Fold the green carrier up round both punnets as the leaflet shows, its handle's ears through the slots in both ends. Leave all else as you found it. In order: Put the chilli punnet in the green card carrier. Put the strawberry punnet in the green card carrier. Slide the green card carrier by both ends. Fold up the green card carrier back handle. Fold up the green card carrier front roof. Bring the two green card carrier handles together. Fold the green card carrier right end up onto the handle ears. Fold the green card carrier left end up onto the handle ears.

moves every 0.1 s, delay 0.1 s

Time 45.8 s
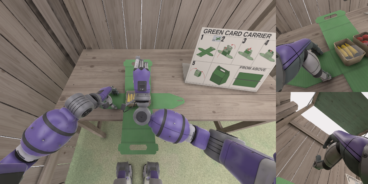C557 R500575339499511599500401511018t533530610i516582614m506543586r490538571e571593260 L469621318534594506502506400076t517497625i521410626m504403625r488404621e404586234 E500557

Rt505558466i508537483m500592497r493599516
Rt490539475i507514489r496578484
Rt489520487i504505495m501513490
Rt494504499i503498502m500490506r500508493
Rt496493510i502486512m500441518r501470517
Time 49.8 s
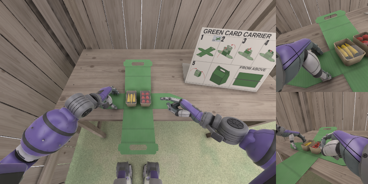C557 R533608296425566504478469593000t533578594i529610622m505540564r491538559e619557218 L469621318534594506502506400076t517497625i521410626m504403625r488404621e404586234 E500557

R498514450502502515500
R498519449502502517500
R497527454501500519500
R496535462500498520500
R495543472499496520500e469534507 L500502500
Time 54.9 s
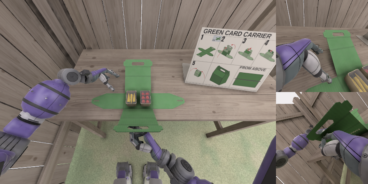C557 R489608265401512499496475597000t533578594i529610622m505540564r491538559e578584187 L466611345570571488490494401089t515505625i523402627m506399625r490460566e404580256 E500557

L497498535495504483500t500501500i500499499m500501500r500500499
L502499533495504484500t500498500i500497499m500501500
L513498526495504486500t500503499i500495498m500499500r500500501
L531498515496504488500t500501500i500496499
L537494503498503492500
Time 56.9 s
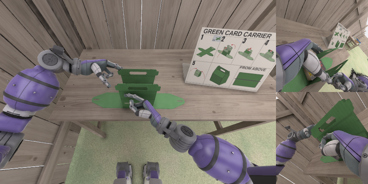C557 R488593291401517499497490599000t533578594i529610621m505540564r491538559e599584229 L477577321580534451455480413089t515505625i524401626m506400625r490460566e400577256 E500557

L504503493506487500500t500501500i500499500
L505503495506485499500t500496501i499501500m500503500r500500499
Ri501501500 L506503496507484499500t500494501i499502500m500504500r500500497
R500500500499500500500 L507503496507483500500t500494501
L507503497507483500500r500500497
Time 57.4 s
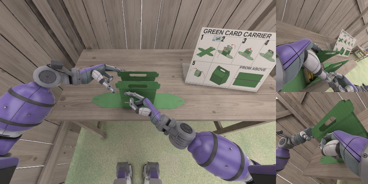C557 R488593293401517499497490599000t533578594i529610621m505540564r491538559e599584231 L479579317589538474476489403085t515503626i523402626m506402625r490460565e397578242 E500557

R500500499500500500500i500501499 L507502498507485500500r500500497
L506502498505488500500t500498500i500502500m500502500r500500497
L503501499503493500500t500498500r500500497
Lt500498500m500502500r500499497
Lt500498500i500501500m500503500
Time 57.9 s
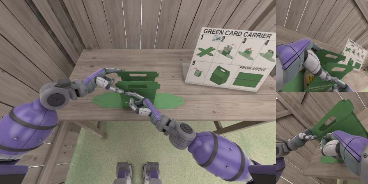C557 R488593293401517499497491600000t533578594i529610621m505540564r491538559e599584231 L482580317592539501501500400079t515498626i523405626m506404625r490460560e399583231 E500557

hold
Li500501500r500499499
Lt500499499m500502500
Li500501500
Lt500495500i500503500m500504500
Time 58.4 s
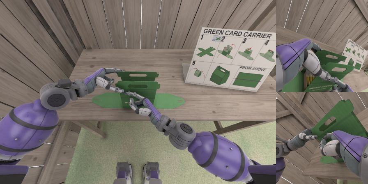C557 R488593293401517499497491600000t533578594i529610621m505540564r491538559e599584231 L482580317592539501501500400075t515496626i523406626m506406625r490458558e400583231 E500557

L501500501t501483500i500509501m500510500r500500501
Ri499500501 L501500502t501482500i500509501
L502500503500501500500t501481498i500511500m500511499
L502500503t501482495i500514497m500515497r500500501
Ri500499500 L501501503500501499500t501482494i500517497m500518497
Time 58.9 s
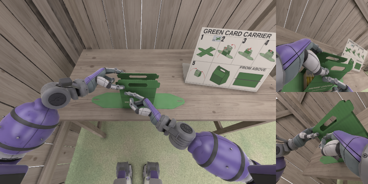C557 R488593293401517499497491600000t533578594i528611621m505540564r491538559e599584231 L483580318592539500500500400047t516478625i523416627m506416625r490458558e400583233 E500557

R502500500500500499500 L501500503t501482494i499518497m500519497
R513499497500499497500 L502500503500501500500t500486496i499514498m500515498
R526499494499499494500 L502500503t500487496i499511498m500513497r500500499
R532499492499499493500 L501501502502499500500t501485495i500509498m499513497r500500498
R532499492500498493500 L500501500504498500500t501482493i499509497m499513496r500499498
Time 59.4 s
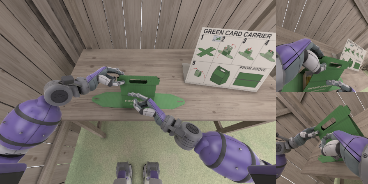C557 R494593292402522498496491600000t533578594i528610621m505540564r491538559e605579230 L484580320592539499499500400011t516463621i522438623m506435623r490458559e401583235 E500557

R533500493500498493500 L500501499504498500500t501481493i499510497m499513496r500499498
R532500495499499493500 L500501500504498500500t501481492i499511497m500513495
R532501497499500494500 L500501500505498501500i499512496m500513495
R532503499499500496500 L500501499505497501500t501482493i499513496m500513495
R533505501499500497500 L500501499504497500500
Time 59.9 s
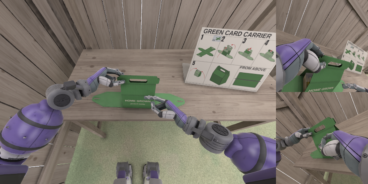C557 R512593289406534496493493600000t533578594i528610621m505540564r491538559e618561225 L484581320592539505502508400002t517458621i523441623m506441623r490457556e402585231 E500557

R533505503499500498500 L500501500504498500500t501482493i498513496
R532506506499501499500e500492481 L500501500505498500500t501482492i498513495m499511495r500500499
R531507508499502500500 L500501500505498500500
R531508508499502500500 L501502499504498500500t501482492i498514494m499511495
R532507509 L501502499504497501500
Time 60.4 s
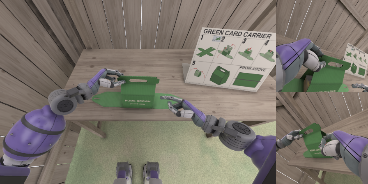C557 R530596291407537496494495600000t533578594i528610621m505540564r491538559e619554215 L484581320591538513507517402000t517457621i523443624m506444623r490457556e404587228 E500557

R531507509499501500500 L500501499505497501500
R532508509499502500500 L500502500505498500500t501477489i497517493m499513493
R532508509499502500500e498502494 L501502500505498500500t502474486i496519491m499515492
R532508508499502500500 L501503500504498500500t502470483i495521490m500517491
R531507508 Li495522489
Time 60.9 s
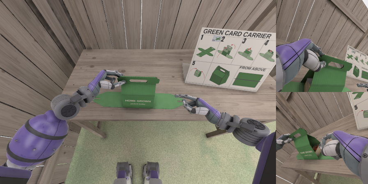C557 R548600296407537498497497600000t533578594i528610621m505540564r491538559e619553211 L484581320591537520511526404000t517457621i524443624m503445623r490457555e407588224 E500557

R531507509499501500500 Lm503516490
R531508509499502500500
R532508509499502500500 L501503501
R530509508499501500500 Li496523488m499516490
R528512508499501499500e499506507 Lt500471484
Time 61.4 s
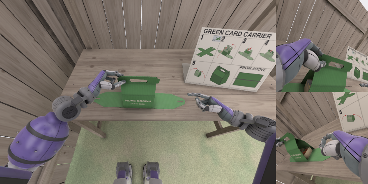C557 R563604300407537500500499600000t533578594i528610621m505540564r491538559e619554212 L484581320590537522512527405000t518456621i523443624m506446624r490457555e407588223 E500557

R521520506e495514507 L501503501
R511526503 L501502501m497515491
R504518502
R501506501
hold
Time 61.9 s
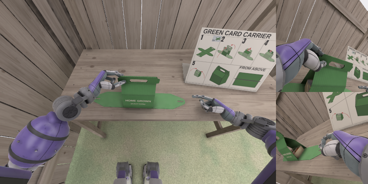C557 R574614303407537501501499600000t533578594i528610621m505540564r491538559e617561216 L484582321590537522512527405000t519457622i525443624m508446624r490457555e407588224 E500557

hold
L501505501t498471484i494523487
L501508501
L501510501500500501500
L501514501
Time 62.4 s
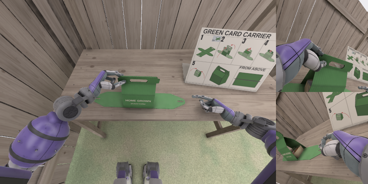C557 R574614303407538501501499600000t533578594i528610621m505540564r491538559e617561216 L484582321591536522512528405000t519457622i524443624m508446624r490457555e407588224 E500557

L501517500t497473485i494524487
L501520500499500501500t501468480i495520491m497517490
L501520500500500501500
L501515500501500501500
L501510499501500501500
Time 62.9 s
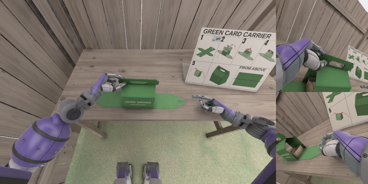C557 R574614303407538501501500600000t533578594i528610621m505540564r491538559e617560216 L483587321590536524513530405000t521455621i530443624m506444624r490457555e405587223 E500557

L501506499501501501500t500468479m499520488
L501503500501501501500
L502501500501500500500
L502501500
Li490520490m497519489
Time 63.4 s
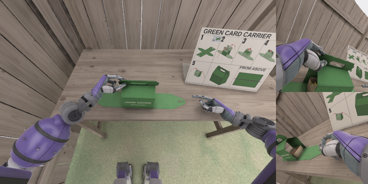C557 R574614303407538501501500600000t533578594i528610621m505540564r491538559e617560216 L483588321590535525513534407000t521456621i530444624m507444625r490457555e404586224 E500557

hold
hold
Lt500470481m497518489
hold
hold
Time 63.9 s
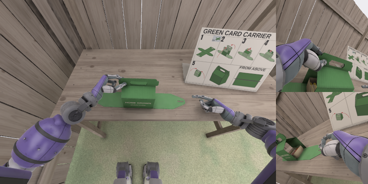C557 R574614303407538501501500600000t533578594i528610621m505540564r491538559e617560216 L484588321590535525513534407000t521454620i522441625m507446624r490457555e404586224 E500557

Lt499471482i497523489m498515491
hold
R500501500 L500502500
R499502500499501501500 L498502499502501498500t498471482i495524488m501516489
R498503499 L494502499504501495500
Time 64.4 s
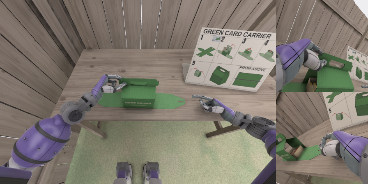C557 R574614303407538501501500600000t533578594i528610621m505540564r491538559e617561216 L484587321590535525513534407000t521454620i524441625m504446624r490457555e404586224 E500557

R497504499500501500500 L489503500505500493500
R497504499500501500500 L485503500505499491500t497471482m500515491
R497504499500501500500 L484504500503499491500
R495504499500501500500 L487504500502500492500
R487502500500501500500 L492503500501500495500t496471482m498513492
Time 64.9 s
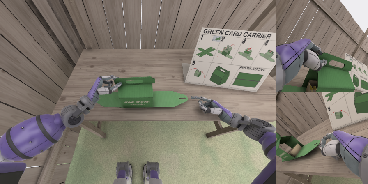C557 R573616303407537503503500600000t533578594i528610621m505540564r491538559e616562215 L478587321594519528519541411000t522454620i524441625m507447623r490457555e389571234 E500557

R478500501
R475500501
R475498501 Lt495472483m501515491
R475486502500500501500 L504502500499500504500m501516490
R475475502500500503500 L510501500499500508500
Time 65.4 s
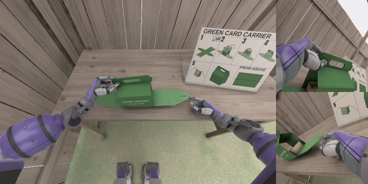C557 R562616303407537503504500600000t533578594i528610621m505540564r491538559e615563214 L477587321595514529521541411000t522454620i524441625m503447623r490457555e388569236 E500557

R472471501500500504500 L513501499500500510500
R469473501500500504500 L514501499500500510500t494471482m499513492
R467479502500500504500e500502503 L512501499500500509500
R465483502500500504500i501500500 L508502499500500507500
R464487502501500504500 L504503499499500504500i495525488m503518488
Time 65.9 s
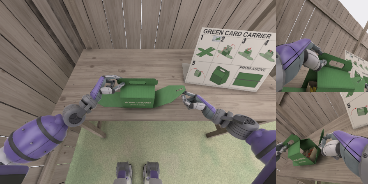C557 R548604303405532503504501600000t533578594i528610621m505540564r491538559e617560215 L482587320592527529515544411000t521454620i524441625m503447623r490457555e395578230 E500557

R467490502501500504500
R471492502500500504500 L500503500t495472483
R477494501500500503500 Li496525487m500516490
R487497501 Lt494472483m500515491
R496499500
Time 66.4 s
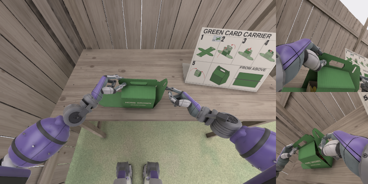C557 R530597304403525504504500600000t533578594i529610621m505540564r491538559e615565220 L484587320590531529513544411000t520454621i523441625m505447623r490457555e399582226 E500557

Lm499514492
Lm500515490
hold
R498501501
R496501501 Lt493473483m499514492
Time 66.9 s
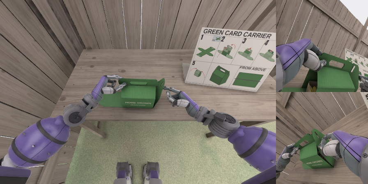C557 R528597304403524504504500600000t533578594i529610621m505540564r491538559e615565221 L484587320590531529513544411000t520454620i522441625m506446624r490457555e398582226 E500557

R495500500
R495500500i499500500
R495500500 Lt493473484m502518488
R495500501
R495500501
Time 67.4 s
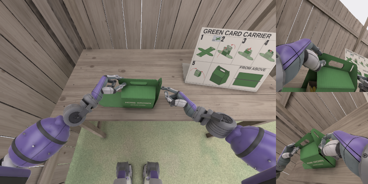C557 R525597304403524504504500600000t533578594i529610621m505540564r491538559e615566222 L484587320590531529513544411000t519454620i521441625m502447624r490457555e399582226 E500557

R495500500 Lm500515491
R496500500 Lm499514492
R495500500
R495500501 Lm501516490
R496500501 Lt493473483m501517489
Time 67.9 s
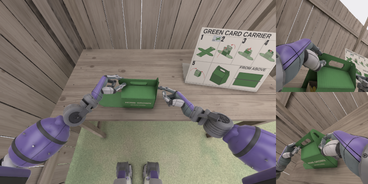C557 R523597304403524504504500600000t533578594i528610621m505540564r491538559e614566224 L484587320590531529513544411000t519454621i521441625m503446624r490457555e399582226 E500557

R500500500i501499500 L500500500500500500500
Lm500516490
Lm499514491
Ri501499501 Lm499514492
hold
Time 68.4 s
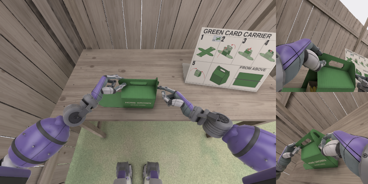C557 R523597304403524504504500600000t533578594i529610621m505540564r491538559e614566224 L484586320590531529513545411000t519455621i521442625m507446624r490457555e399582226 E500557

hold
R509500500 Li498526487m503518488
R517500499
R513501499
R504500500i499500499 Lm500515491
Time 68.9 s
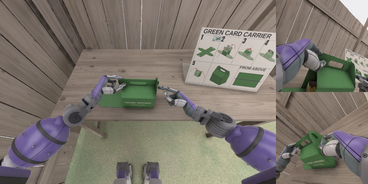C557 R526597304403524504504500600000t533578594i529610622m505540564r491538559e615565222 L484586320590531529513544411000t518455621i521442625m505446624r490457555e399582226 E500557

Lt492475486i498524488m499513493
Lt493474485
Ri500501500 Lt493472483i497525487m500515490
Rt500494508i499500501m500499504 Lt494472483m503518488
Rt497473524i498498502m500498521r500500501
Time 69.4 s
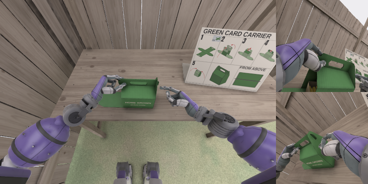C557 R527597304403524504504500600000t533578594i529610621m505540564r491538559e615565221 L484586320590531529513544411000t518455621i522441625m502447624r490457555e399582226 E500557

Rt490436532i496497503m500526552r500501503 Lm499513492
Rt487425522i496496502m501559555r500502506 Li495525487m499512493
Rt485436506m501559537r500502506 Lm498511494
Rt490464496m501543511 Lm496509496
Rm501520500
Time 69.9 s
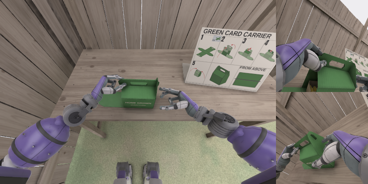C557 R527597304403524504504500600064t523512627i524607624m505575623r491539563e615565221 L484587320590532529513544411000t520455621i523442625m509446624r490457555e399582226 E500557

Lm498513493
Lm499514491
hold
Lm498513492
Lt491475486i497523488m497509495
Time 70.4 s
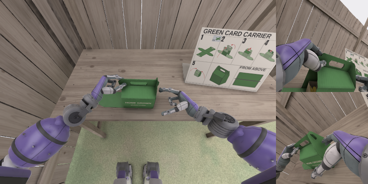C557 R527597304403524504504500600096t515488623i524605624m507606625r490540566e615565221 L484587320590532529513544411000t519455621i522442625m508446624r490457555e399582226 E500557

Lt492474484i497524487m499512493
Lt493472483i497526486m502517489
Lm499514491
Li497525487m498512494
Rt500502501i500499501m500499500 Lt496473484m498512493
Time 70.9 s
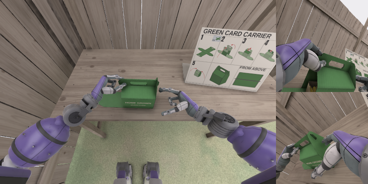C557 R527597304403524504504500600096t515488623i524605624m507606625r490540566e615565221 L484586320590531529513544411000t518455621i522442625m507446624r490457555e399582226 E500557

R503496507501504499500t500511502i500489502m500494500 Lt495486494i499512495m497507497
R507491518502509498500t500517501i500484501m500488500 Lt499500500i499500500m499500500
R509487525502512498500t500514500m500488500 Lt500501500i500499500m501499500
R510486528502514498500t500509499i500491499m500488500 Lt499502500i500499500m501499500
R510486527502514497500t500509500i500490500m500488500 Lt499502500i500499500m501498499
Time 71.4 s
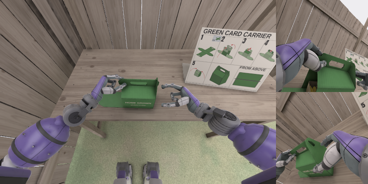C557 R530593311405526515515498599075t515503625i524591625m506596625r490540566e616564223 L484587320590532529513544411000t519456621i521440625m507444625r490457555e399582226 E500557

R510486527502514497500t500513500i500487500m500488500 Lt499503500i500497500m500497499
R508484527503513496500t500514500i500487500m500488500 Lt497512502i501492500m500490500r500502504
R506481526503512495500t500511500i500488500m500488500 Lt496512503i501495500m500494501r500503506
R500476523503510493500t500508500i500495500m500488500 L490499501t497512502i501495500m499493501r500503506
R492470517502506490500t500501500i500496500m500495500 L474499501t498512501i501492500m499491501r500501506
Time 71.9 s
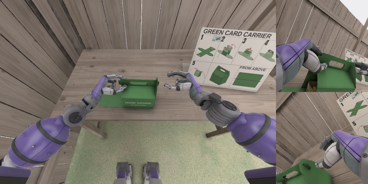C557 R535586326412530537536492593045t515518624i524575625m506580625r490540566e616564231 L484587320590532529513544411013t518464622i522434625m507438624r490458557e399582226 E500557

R484468510501502487500t500502500i500498500m500496500 L461500500499500500500t499515500i501487500m499486500
R479472503500498486500 L458501499497499499500t500513500m500488500r500499503
R474479498499496487500t500506499i500497500m500496499r500501499 L463504495494498499500i500495500r500500502
R469485496497494488500t500501500i500499500m500499500r500501500 L467509490490497499500i500499500
R465493494495493490500t500506499i500497499m500497499r500500499 L470512488488497498500m500499500r500500501
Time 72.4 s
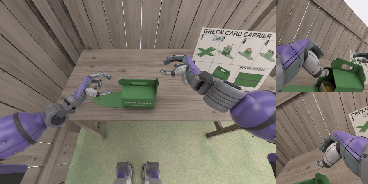C557 R528571332423547543539482590032t515523624i524569625m506570625r490540566e616559248 L467587320590532529514542410047t515483624i524421625m506422625r490460565e381556232 E500557

R462499493494492491500t500499500i500501500m500501500r500500501 L473513488488496498500
R461503492494492491500 L475514487487496498500
R461504491494492491500e472510537 L475513487487496498500
R460505491493492491500e469507538 L473515487487495498500
R461505492493492491500t500499500e466505536 L472517487488495498500
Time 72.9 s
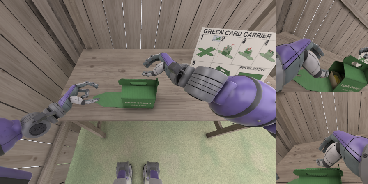C557 R506571327429566525521486597029t515525624i524569625m506569625r490540566e603565268 L450594312589535528523517404050t515486624i523421625m506421625r490460566e375539231 E500557

R466507492495494491500t500503500i500495500m500496500e467504530 L472520490490495498500
R473511493496496490500 L472524493492493499500
R482514494497499489500i500495500m500496500 L473528496495492499500
R487515495498500488500t500503500i500495500m500496500 L474530499498492500500
R492511497499501492500i500495500m500496500 L482523500500494500500
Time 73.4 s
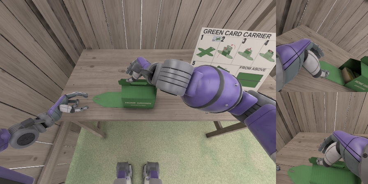C557 R491576322440579512510492599023t515527624i524565625m506566625r490540566e586568283 L436605308587537531533501406050t515486624i523421625m506421625r490460566e374534231 E500557

Rt500503500i500495500m500496500 L493510500
R500501499500500499500t500503500i500495500m500496500
Ri500495500m500496500
Rt499503500i500495500m500496500 L500500500
Rt499503500i500494500m500495500
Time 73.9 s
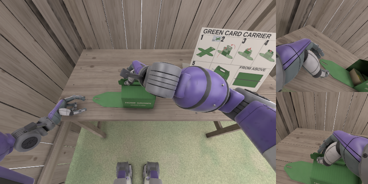C557 R488580321448585512510492599012t516531624i524557626m506560625r490540566e581569285 L430612308585537537540500408050t515486624i523421625m506421625r490460566e375539229 E500557

Rt500503501i500495500m500495501
Rt500503500m500495500
Rt500504500i500499499m500495500
Rt500506500
Rt500504499i499497499m500498499
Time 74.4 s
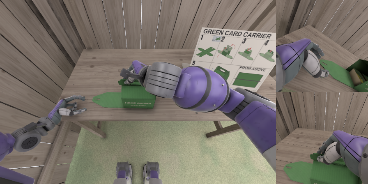C557 R488580321448585512510492599003t515535624i524552626m506553626r490540566e581569285 L430612308585537537540500408050t515486624i523421625m506421625r490460566e375539229 E500557

Rt501509497i498494498m499496497r500500498 Lt506497501i501495500m500499501
Rt502513495i497491497m499494496r500500497 Lt532480498i502477497m500488501r500501508
Rt502514495 Lt551458484i503455487m499465501r498489537
Ri498492497m500494497r500500497 Lt547438466i502451479m499444490r495445553
Rr500500497 Lt516432455i501464480m498445480r493402526
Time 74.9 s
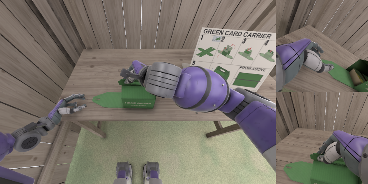C557 R488580321448585512510492599000t515537624i523550625m506552625r490540564e582569285 L430612308585537537540500408051t546469622i526398623m506407627r490461578e375539229 E500557

Lt489448464m498467482r495411498
Rr500500497 Lt488475481i500491491m499486489r498449481
Lt493493495i500495495m500494495r499484488
Rm499494497r500500497 Lt498504506i501505505m500526515r500505504
Lt491512514i502518515m500582512r503557519
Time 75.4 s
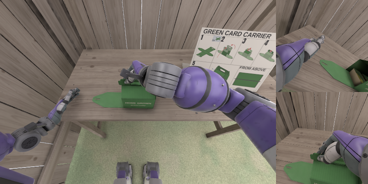C557 R488580321448585512510492599000t515537624i524550625m507552625r491541560e582569285 L430612308585537537540500408028t561400576i527360601m504353608r483361603e375539229 E500557

Rt501514495r499501498 Lt482517517i502525518m501605472r506598493
Lt476515510i502518512m501577443r507589452
Lt481511506i501510506r503546439
Rr500501499 Lt490506501i500508504
Lm500500493
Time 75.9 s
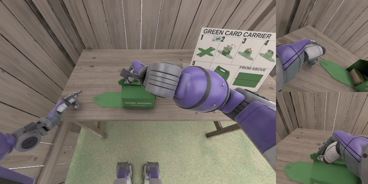C557 R488580321448585512510492599000t515537624i524550625m507552625r490541557e582569285 L430612308585537537540500408000t536418594i529384619m505461573r490463571e375539229 E500557

Lt499502500m500499495r500500497
R500499500 L499501500500504500500
R501499500500500501500 L497504500500509500500t500501500r500500499
R504497501500500503500 L496506501500513500500
R509495500500500505500 L496506501500514500500
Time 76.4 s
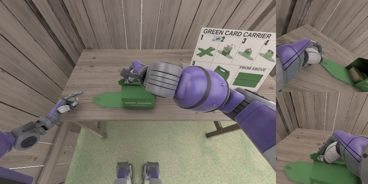C557 R488580321447584512510492599000t515537624i524550625m507552625r490542556e582569285 L429613307587537531534500406000t533422594i529390621m505460564r490462559e375540230 E500557

R514493499500500508500 L497506500500514500500
R518491499501500510500 L497506499500514501500
R519491499501500510500 L497507500499514501500
R517493500500500509500 L497507500499514500500
R511495500500500506500 L505505499500511500500
